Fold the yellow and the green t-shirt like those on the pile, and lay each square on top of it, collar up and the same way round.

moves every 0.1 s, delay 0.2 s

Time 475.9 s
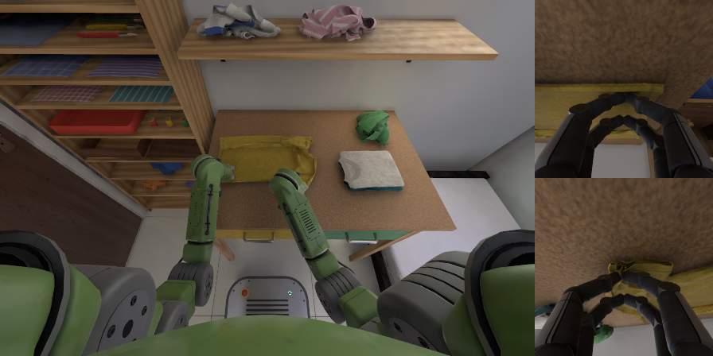C557 R529676353527585544415500552000t518491644i518505642m482505642r482495642e544643258 L454676371501585552400500500000t518509645i518493645m482492645r482508645e450644264 E500557

Rm500476486 Lt500492496i500512494m500513494r500488494
Rt500520490i500475485r500525485 L501500499t500485492i500521488m500523487r500478487
Rm500475485 Lt500479488i500528481m500530480r500471480
Rt500520489i500474484 Li500528481
Rt500520489i500473484m500474484r500526484 Lr500471481
hold
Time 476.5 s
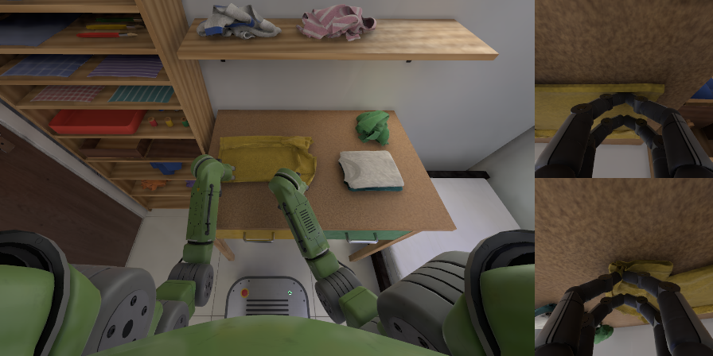C557 R529676353527585544415500552000t518491644i518506643m482505642r482495643e544643258 L454676371501585552400500500000t518506644i518496644m482495644r482505644e450644264 E500557

Li500528481
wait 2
R500492501e498501504 L498486495500495500500t500483490i500525484m500526483r500474484
R500485502499499501500e497500508 L496475491500490500500t500491496i500513493m500514493r500486493
R500482503498498501500e496498510 L497476491500487497500t500508501i500492501m500493501r500507501
R500482504498498501500 L498485492500487494500t500507502i500491503m500492502r500508502
R501482505498498501500 L498489493501487492500t500511502i500486503m500487502r500512502
R501482506498497501500 L498490494501487491500t500504501i500492502m500493502r500506502
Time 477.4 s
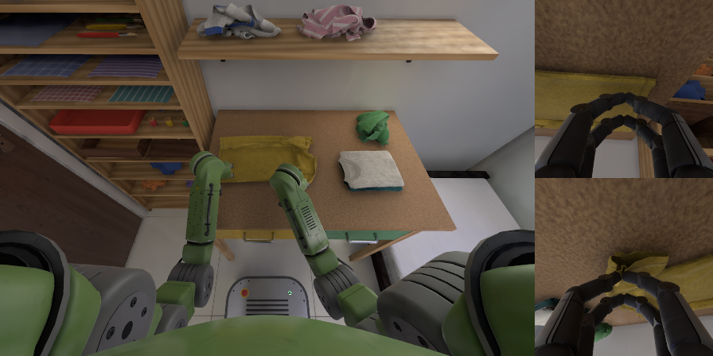C557 R528671354526586543414500551000t518491644i518506643m482505642r482495643e543642261 L453669368496585552401503486000t518510645i518494644m482493645r482508644e451643263 E500557

R501483506498497501500 L499491495501487491500t500507501i500491501m500491501r500509501
R500484507498497501500 L499492495501487491500t500502500i500497500m500497500r500503500
R500484508498496501500 L499492495501487491500t500507500i500493500m500492500r500508500
R501484509498495501500 L499493494500487491500t500502500i500498500m500498500r500502500
R501485509498495501500 L499493495500488491500t500506500i500493500m500493500r500507500
